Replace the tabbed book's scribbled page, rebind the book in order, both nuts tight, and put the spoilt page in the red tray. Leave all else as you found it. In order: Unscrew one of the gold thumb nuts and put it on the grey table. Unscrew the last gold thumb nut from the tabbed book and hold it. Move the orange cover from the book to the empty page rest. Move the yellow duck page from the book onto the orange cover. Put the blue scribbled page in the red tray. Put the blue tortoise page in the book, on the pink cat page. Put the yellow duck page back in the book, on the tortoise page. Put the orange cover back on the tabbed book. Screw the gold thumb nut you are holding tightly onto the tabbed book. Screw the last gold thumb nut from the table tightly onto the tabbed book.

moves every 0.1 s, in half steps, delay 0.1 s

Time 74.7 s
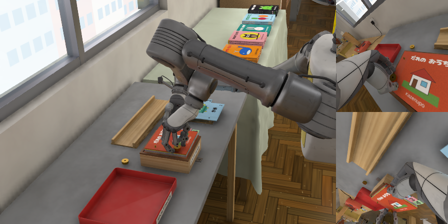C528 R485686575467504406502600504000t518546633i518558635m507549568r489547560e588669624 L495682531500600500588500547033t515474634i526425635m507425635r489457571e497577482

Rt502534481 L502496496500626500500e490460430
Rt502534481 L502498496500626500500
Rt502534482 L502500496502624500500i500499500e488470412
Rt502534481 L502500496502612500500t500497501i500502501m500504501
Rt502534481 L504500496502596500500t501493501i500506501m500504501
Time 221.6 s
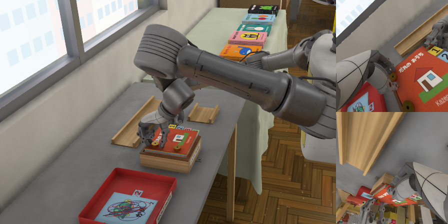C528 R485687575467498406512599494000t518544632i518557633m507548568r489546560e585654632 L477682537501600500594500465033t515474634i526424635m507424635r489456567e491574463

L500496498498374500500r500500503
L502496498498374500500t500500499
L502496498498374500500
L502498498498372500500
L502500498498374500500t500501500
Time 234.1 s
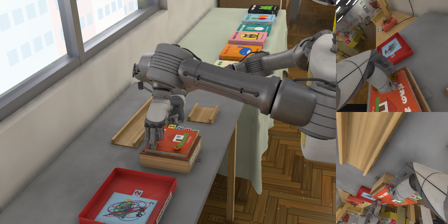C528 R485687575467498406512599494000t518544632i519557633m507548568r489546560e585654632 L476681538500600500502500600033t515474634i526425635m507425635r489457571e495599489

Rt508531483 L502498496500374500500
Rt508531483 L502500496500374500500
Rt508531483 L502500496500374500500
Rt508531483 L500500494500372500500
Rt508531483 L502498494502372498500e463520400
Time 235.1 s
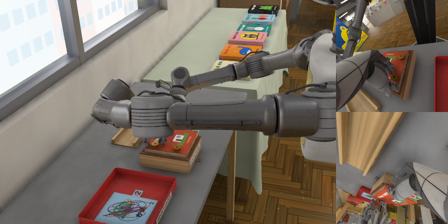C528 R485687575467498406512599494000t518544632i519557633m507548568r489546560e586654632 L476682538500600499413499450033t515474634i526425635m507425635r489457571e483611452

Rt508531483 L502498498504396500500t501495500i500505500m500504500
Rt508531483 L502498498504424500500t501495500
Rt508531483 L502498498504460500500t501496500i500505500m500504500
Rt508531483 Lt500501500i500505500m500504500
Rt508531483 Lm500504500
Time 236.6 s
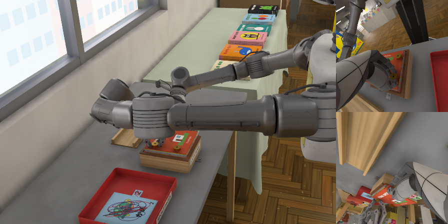C528 R485687575467498406512599494000t518544632i519557633m507548568r489546560e586654632 L476682537500600501401500483017t516467634i526434635m507433634r489456565e485613461

Rt508531483 L504496500498628502500t501485496
Rt508531483 L504496498498628502500t501485496r500499498
Rt509531483 L504498498498628502500t501486496e532454570
Rt509531483 L502498498498628502500t501486496r500499499
Rt509531483 L502496498498628502500t501486496r499499499
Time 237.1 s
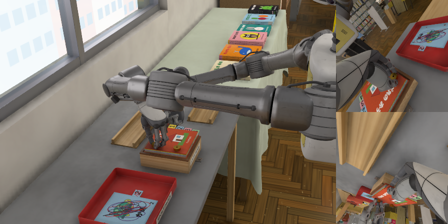C528 R485687575467498406512599494000t518544632i519557633m507548568r489546560e585654632 L476682538501600501451499587017t516466634i526433635m507433634r489455561e494604487

Rt509531483 L502496498500628502500t501486496
Rt509531483 L502496496500628502500t501486496
Rt509531483 L500496498500628502500t501486496
Rt509531483 L500498498500626502500t501486496
Rt509531483 L500496498500626502500t501486496
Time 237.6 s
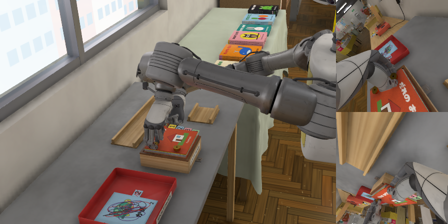C528 R485687575467498406512599494000t518544632i519557633m507548568r489546560e585654632 L477682538501600501548499588017t516466634i526433635m507433635r488454560e494590485

Rt509531483 L500496498500626500500t501486496
Rt509531483 L500496498500624500500t501485495e488454430
Rt509531483 L502498498502624500500t501485495
Rt509531483 L502496498502618500500t501491498i499504499m500504499
Rt509531483 L502496498502604500500t500498500i500501500m500501500
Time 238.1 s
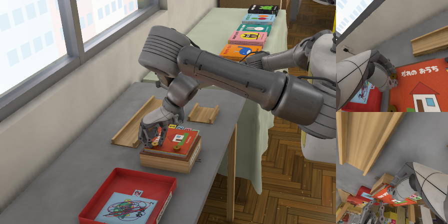C528 R485687575467498406512599494000t518544632i519557633m507548568r489546560e585654632 L476682538501600499600499495017t516467634i526434635m507433635r488454560e492577469

Rt509531483 L502496498502578500500t500501500i500499500m500499500e492494442
Rt509531483 L502498498502540500500
Rt509531483 L502498500502512500500i500499500m500498500
Rt509531483 Lt500500499i500498500
Rt509531483 Lt500503500i500496500m500496500
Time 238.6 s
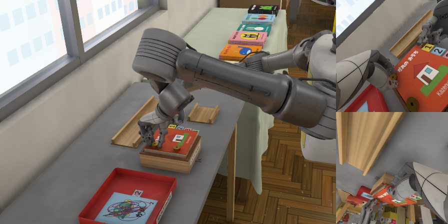C528 R485687575467498406512599494000t518544632i519557633m507548568r489546560e585654632 L477682538500600500581500442021t515469634i526433635m507432635r488454560e490574457

Rt509531483 L500498496500494498500t499505500i500494500m500495500r500502504
Rt509531483 L500498496500466498500t499505500i500495500m500495500r501503507
Rt509531483 L502498498500434500500t500502500i500496500r501503507
Rt509531483 L502496500500404500500r501501506
Rt509531483 L502496498500384500500r500500505e517522594
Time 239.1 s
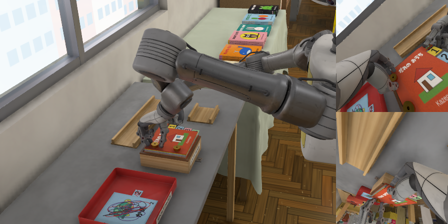C528 R485687575467498406512599494000t518544632i519557633m507548568r489546560e585654632 L476682538501600500592499462032t515474634i526426635m507426635r489457566e490575461

Rt509531483 L502496498498374500500
Rt509531483 L502498498496372502500
Rt509531483 L502500496496372500500
Rt509531483 L502498496498374500500
Rt509531483 L502498496498374500500
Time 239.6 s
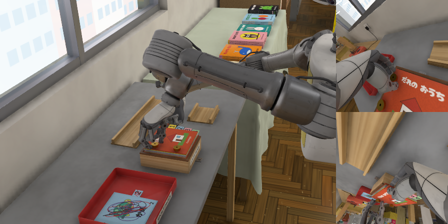C528 R485687575467498406512599494000t518544632i519557633m507548568r489546560e585654632 L476681538501600501578499563032t515474634i526425635m507425635r489457571e494584481

Rt509531483 L502500498498374500500
Rt509531483 L502500498498372500500
Rt509531483 L502500498500374500500
Rt509531483 L502500496500374500500
Rt509531483 L502500494500374498500
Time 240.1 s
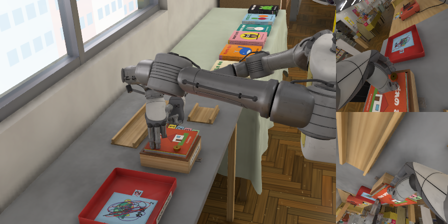C528 R485687575467498406512599494000t518544632i519557633m507548568r489546560e585654632 L476681538500600500478500597032t515473634i526425635m507425635r489457571e494601488

Rt509531483 L502500496500374498500
Rt509531483 L502498496500374500500
Rt509531483 L502498496500374500500e468524412
Rt509531482 L502498494502374500500
Rt509531482 L502498494502372498500
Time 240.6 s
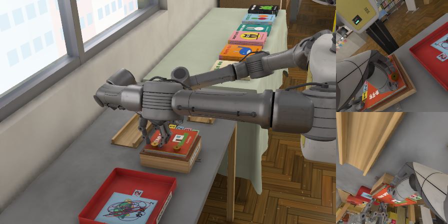C528 R485687575467498406512599494000t518544632i519557633m507548568r489546560e585654632 L476681538500600499403500523032t515473634i526425635m507425635r489457571e488612474

Rt509531483 L502498496502372498500
Rt509531483 L502498496502374500500
Rt509531483 L502498498504376500500t500499500m500501500
Rt509531483 L504498498504388500500t501495500i500503500m500505500
Rt509531483 L504500498504410498500t501492500i500507500m500508500
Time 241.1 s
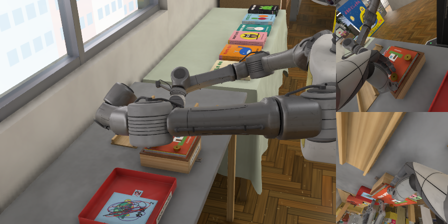C528 R485687575467498406512599494000t518544632i519557633m507548568r489546560e586654632 L476682538500600498436499423032t515473634i526425635m507425635r489457571e483609443

Rt509531483 L504498498504448500500t501491500i500510500m500509500
Rt509531483 L502498498504480500500t500501500i500505501m500504500
Rt509531483 Li500503500m500503500
Rt509531483 Lt501491498i499502499m500503499
Rt509531483 Lt503475493i498509497m499510496r500499497
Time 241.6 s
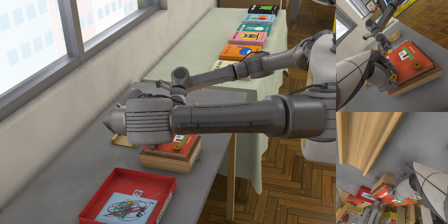C528 R485687575467498406512599494000t518544632i519557633m507548568r489546560e585654632 L476682538501600500474501404021t515470634i526433636m507434635r489457571e483603435

Rt509531483 Lt505462485i497516494m499516492r500500497
Rt509531483 L504498498500504500500t505460482i497518493m499517491r500500497
Rt509531483 L504498500500522500500t505461482i497519492m499517491r500500497
Rt509531483 L502498500500548500500t504462482r500500497
Rt509531483 L502498500500578502500t504464484i497518493m499516492r500500497
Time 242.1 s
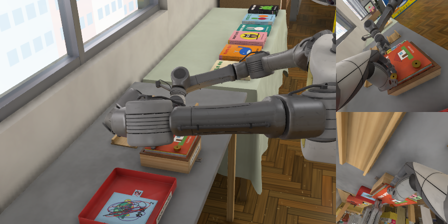C528 R485687575467498406512599494000t518545632i519557633m507548568r489546560e585654632 L476682537501600500468501405014t516466634i526434635m506437634r489456567e483605435

Rt509531483 L502498500500602502500t503467485i497517493m500514493r500499497
Rt509531483 L502498502500614500500t502469487i497516494m501513494r500499497
Rt509531483 L502498502500618500500t502472489i497515495m501511495r500499497
Rt509531483 L504498500500618500500t501474490i497514495m501510495
Rt509531482 L504498498500618500500t501476491m500510495r500499498
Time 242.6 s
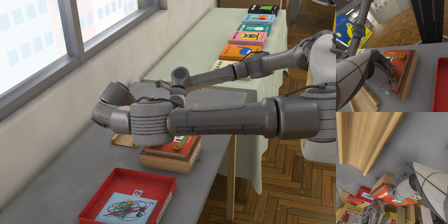C528 R485687575467498406512599494000t518544632i519557633m507548568r489546560e585654632 L476682537500600501408501462013t516465634i527434635m506437634r489455563e484614455

Rt509531483 L502498498498618502500t501478492i497513495m500510496
Rt509531483 L502498498498614502500t500479493m500509496r500498499
Rt510531483 L502496498498596502500t500478493
Rt510531482 L502496498498574502500t501477491m500510495e524478562
Rt510531482 L502498498500566502500t501475491i497514495m500511495
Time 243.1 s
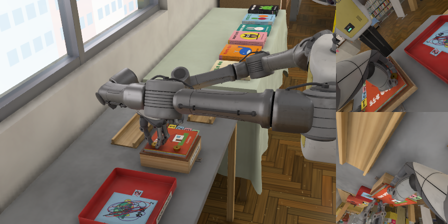C528 R485687575467498406512599494000t518544632i519557633m507548568r489546560e585654632 L476682538501600501416500555014t516466634i527434635m506436635r489453560e491612481

Rt510531483 L502498496500568502500t501475491
Rt510531483 L502498498500570502500t501473489i496516494m500512494
Rt510531483 L500496498500570502500t501473489
Rt510531483 L500498498500568500500t500476491i497514495m499511495
Rt510531482 L500498498500568502500t501473489i497516494m499512494
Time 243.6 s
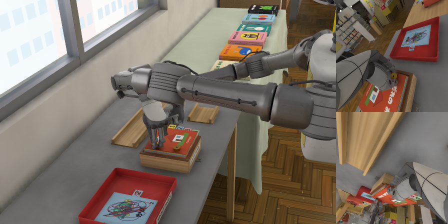C528 R485687575467498406512599494000t518545632i519557633m507548568r489546560e585654632 L477682538501600501468500595014t516465634i526433635m507436635r489453560e494603488

Rt510531482 L500496498500568502500t501473489
Rt510531483 L500496498500570502500t500473489
Rt510531483 L500496498500570500500t500473489m500513494
Rt510531483 L498498498500570500500t500472489i497517494
Rt510531482 L498496498502568500500t500472489
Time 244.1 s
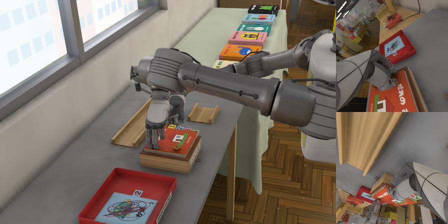C528 R485687575467498406512599494000t518545632i519557633m507548568r489546560e585654632 L477682537501600500522500598014t516465634i526434635m506436634r489453560e494595487

Rt510531482 L498496498502568500500t500472489
Rt510531483i505474486 L498496500502570502500t500473489i496516494m500512495
Rt510531483 L498498500502570502500t500474490i497515494m500511495
Rt510531483 L498496500502570500500t499475490
Rt510531483 L498496500500566500500t499475491i498515495e498470476
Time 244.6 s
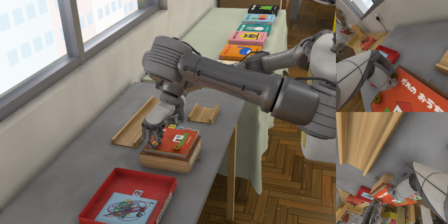C528 R485687575467498406512599494000t518545632i518557633m507548568r489546560e585654632 L477682537501600500578500563014t516465634i526434635m505436634r489453560e493585480

Rt510531483 L500496500500544500500t499475491i497514495
Rt510531483 Lt499475491m501510496
Rt510531483 Lt499475491
Rt510531482 Lt498476491m501509496
Rt510531482 L500498502502504500500t498476491i497513495
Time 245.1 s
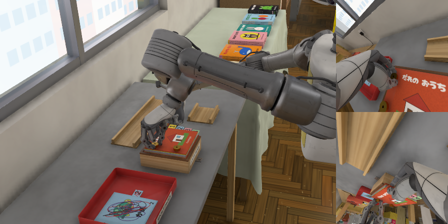C528 R485687575467498406512599494000t518545632i518557633m507548568r489546560e585654632 L477682537501600499591500542014t516466634i526434635m506437635r489453560e493581478

Rt510531483 L500498502502526500500t498477491
Rt510531483 L500496500502550500500t498477491
Rt510531483 L500496500502562500500t498475491i498514495
Rt510531482 L500496502502560500500t499471489i498516494m500511495
Rt510531483 L500496504502540500500t499470488i498518493
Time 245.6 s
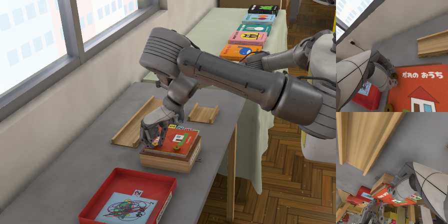C528 R485687575467498406512599494000t518545632i518557633m507548568r489546560e585654632 L477682537501600499599499511014t516466634i525433635m506439634r489453560e492578471

Rt510531483 L500496504504518500500t499470488
Rt510530483 Lt498472489m500507497
Rt510531483 L500496504502502500500t498473490i496517494m501505498
Rt510531483 Lt497474490i496516494m501504498
Rt510531483 Lt497476491i497514495m501503498
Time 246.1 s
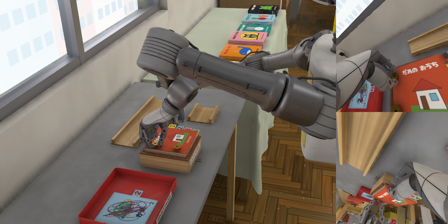C528 R485687576467498406512599494000t518545632i518557633m507548568r489546560e586654632 L476682537501600500600499498012t516465634i526434635m506441634r489453560e491578469

Rt510531483 Lt497482494i499510497m500502499
Rt510531483 Lt499494498i500504499m500501499
Rt510531483 Lt500501500i500499500m500499500
Rt510531483
Rt510531483 Li500499500m500499500
Rt510531483 L502496504t500500499i500499500m500498500
Rt510530483 Lt500502500i500497500m500496500
Rt510530483 Lt499506500i500494500m501488501r500501503
Rt510531483 Lt499507500i500493500m501483501r500503506
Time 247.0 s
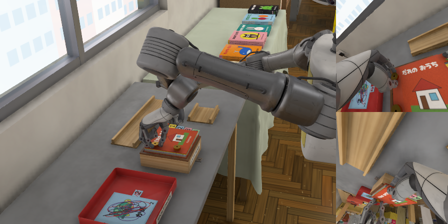C528 R485687576467498406512599494000t518545632i518557633m507548568r489546560e586654633 L476682537501600500600499497019t515469634i526430635m506438634r489453560e491578469

Rt510531483 Lt499504500i500496500m502484501r500503507
Rt510531482 Li500499500m501494501r500502507
Rt510531482 Lm500501500
Rt510531483 L500494498m499504500r500500503
Rt510530483 L500480498
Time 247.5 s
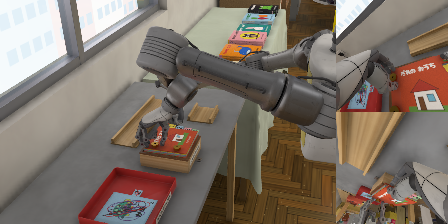C528 R485687575467498406512599494000t518545632i518557633m507548568r489546560e585654632 L476682538501600500600499497033t515474634i526425635m507424635r489457570e491577469

Rt510531483 L502464498r500500501
Rt510531482 L502470496
Rt510531482
Rt510530482i506474485
Rt510530483
Rt507523489i504480490 L502498498t500501500i500499500m500499500
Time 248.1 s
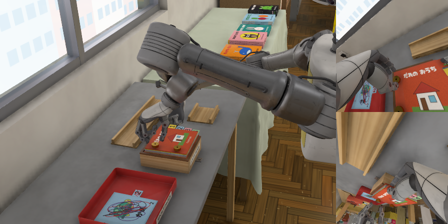C528 R485687575467498406512599494000t518544632i518557633m507548568r489546560e585654632 L476677538501600500600499498034t514474634i526424635m506425635r489457571e492574467

Rt502508497i501493497
Rt500499500i500501500
hold
Ri500501500
Rt500500499
Rt500498500i500502500
Rt499496500i499504500
Ri499504500
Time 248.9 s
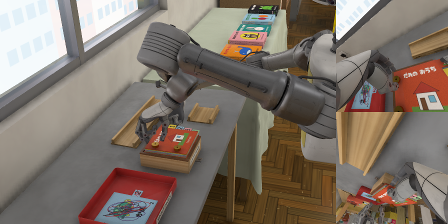C528 R485687575467498406512599493000t517541632i518561633m507548568r489546560e585654632 L476677538501600500600499498035t514475634i526424635m506424635r489457571e492574467

Rt499496501i499504501m500500502r500499502
Rt499495501i499504501m500499505r500499506 L502496498
R504498504506500500500t499495502i499503502m500499504r500499507 L502490498
R506496512512500502500i499503501m500497505r500499506 L500478498
R508492524520498506500m500498504r500498504 L500462494
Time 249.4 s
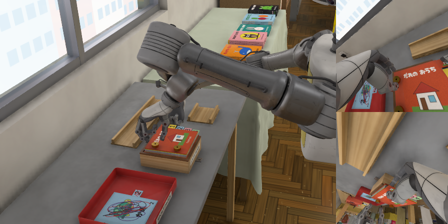C528 R485687576467501406512599497007t516534634i516568635m507546572r489545567e586652633 L476675538501600500600499497035t514475634i526424635m506424635r489457571e492573467

R512488534528498508500t500499500i500501500m500498504r500499503 L502448488502500502500t500502500i500498500m500498500
R514472540534498504500t500499500m500500502r500499503 L504440470506500506500t499505500i500494500m500494500
R518456544536498502500t500497500i500502500m500500502 L504440448510500512500t499508500i500491500m500491500
R518436550536498498500t499494500i500505500m500501502 L504446420514500518500t498510500i500490500m500489500e512450424
R520426554532498494500t499491500i500508500 L505452400516498522500t498511500i500490500m500490500e514454410
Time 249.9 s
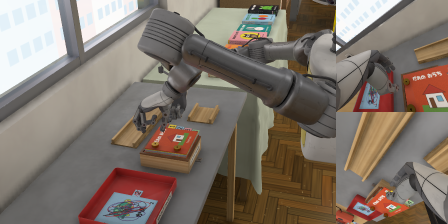C528 R488681586468523408508597522010t515532634i517570635m507545577r489543571e588641639 L476663531495600505600505497048t513481634i526417636m506417635r489457571e494565458

R522424558524498492500t498490500i499510500m500501502 L505456394518498522500e515464404
R522434556516498494500t498489500i499511500 L505464402516500520500
R516450544510500496500i500508500m500501502 L504476426512500516500t500501500
R510466528 L504484450508500510500
R504484514 L502492476
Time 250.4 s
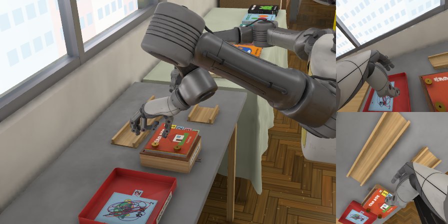C528 R493666599470540413513592538031t513517634i516584635m507546579r489543571e592624644 L477654509478596519597523500065t512490634i526409636m507409635r489457571e498556435

L500496490500498502500
hold
hold
hold
hold
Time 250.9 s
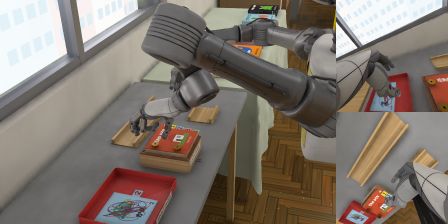C528 R493665601470540413513592538033t513517634i516585635m507547580r489543571e592623644 L476653507477595520597524500065t512490634i526409636m507409635r489457571e498556432

R502498494
R502498494
hold
L502500496
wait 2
R502498498502500500500
hold
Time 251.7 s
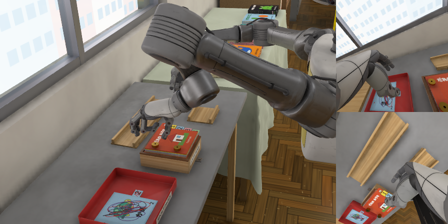C528 R493665600470540413513592538033t513517634i516585635m507547580r489543571e592623644 L476653507477595520597524500065t512490634i526409636m507409635r489457571e498556432

hold
hold
R500496496
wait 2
R502498498
hold
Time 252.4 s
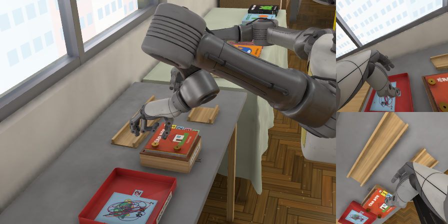C528 R493665600470541414513591538033t513517634i516585635m507547580r489543571e592623644 L476653507477595520597524500065t512490634i526409636m507409635r489457571e498556432

hold
hold
hold
hold
hold
